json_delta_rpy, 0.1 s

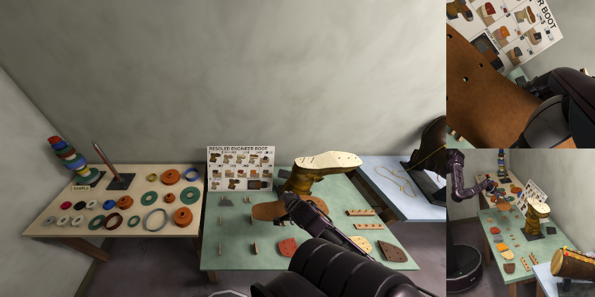R 254 -425 234, -9 -26 -96, 87 -49 5, 81, tips 13 -15 101, 18 92 103, 3 90 105, -11 93 100, -24 86 87. Base. Camera 122 -46 821, 66 -38 -65, -50 -87 0

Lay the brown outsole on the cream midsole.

{"arm": {"position": {"x": -1.5, "y": -17.3, "z": 15.7}, "grip": 0.97}}
